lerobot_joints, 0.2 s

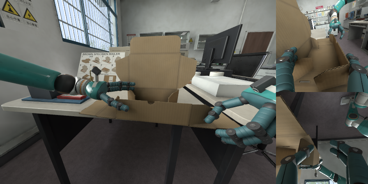R joints 84 93 -81 126 -57 31 27, 397 -164 32, 3 70 -71, -100 5 0, 42, tips 0 -30 146, 12 29 147, -12 29 146. L joints 78 72 -77 98 5 42 137, 495 83 69, 6 -99 -16, -98 -2 -19, 126, tips 0 75 146, 12 -74 147, -12 -75 146. Torso joints 368. Base. Head 7 18. Camera 183 11 184, 94 11 -31, 12 -99 0
{"right_j1.pos": 84.4, "right_j2.pos": 93.3, "right_j3.pos": -80.7, "right_j4.pos": 125.9, "right_j5.pos": -56.7, "right_j6.pos": 31.3, "right_j7.pos": 27.2, "right_grip.pos": 33, "right_thumb_x.pos": 0.0, "right_thumb_y.pos": -30.4, "right_thumb_z.pos": 145.8, "right_index_x.pos": 11.5, "right_index_y.pos": 28.6, "right_index_z.pos": 146.6, "right_middle_x.pos": -11.5, "right_middle_y.pos": 28.9, "right_middle_z.pos": 146.4, "left_j1.pos": 78.3, "left_j2.pos": 72.5, "left_j3.pos": -77.0, "left_j4.pos": 97.5, "left_j5.pos": 5.2, "left_j6.pos": 41.7, "left_j7.pos": 137.2, "left_grip.pos": 100, "left_thumb_x.pos": 0.0, "left_thumb_y.pos": 74.9, "left_thumb_z.pos": 145.8, "left_index_x.pos": 11.5, "left_index_y.pos": -74.0, "left_index_z.pos": 146.7, "left_middle_x.pos": -11.5, "left_middle_y.pos": -74.9, "left_middle_z.pos": 146.3, "t1.pos": 368.4, "forward.pos": 0.0, "left.pos": 0.0, "turn_left.pos": 0.0, "pan.pos": 6.8, "tilt.pos": 18.3}

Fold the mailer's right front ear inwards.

{"right_j1.pos": 87.2, "right_j2.pos": 87.6, "right_j3.pos": -80.4, "right_j4.pos": 121.1, "right_j5.pos": -58.9, "right_j6.pos": 32.9, "right_j7.pos": 31.5, "right_grip.pos": 34, "right_thumb_x.pos": 0.0, "right_thumb_y.pos": -31.2, "right_thumb_z.pos": 145.8, "right_index_x.pos": 11.5, "right_index_y.pos": 29.2, "right_index_z.pos": 146.6, "right_middle_x.pos": -11.5, "right_middle_y.pos": 29.2, "right_middle_z.pos": 146.5, "left_j1.pos": 78.3, "left_j2.pos": 71.3, "left_j3.pos": -79.1, "left_j4.pos": 95.3, "left_j5.pos": 5.7, "left_j6.pos": 43.0, "left_j7.pos": 141.0, "left_grip.pos": 93, "left_thumb_x.pos": 0.0, "left_thumb_y.pos": 74.5, "left_thumb_z.pos": 146.4, "left_index_x.pos": 11.5, "left_index_y.pos": -73.7, "left_index_z.pos": 146.7, "left_middle_x.pos": -11.5, "left_middle_y.pos": -60.7, "left_middle_z.pos": 151.1, "t1.pos": 367.7, "forward.pos": 0.0, "left.pos": 0.0, "turn_left.pos": 0.0, "pan.pos": 6.8, "tilt.pos": 18.2}
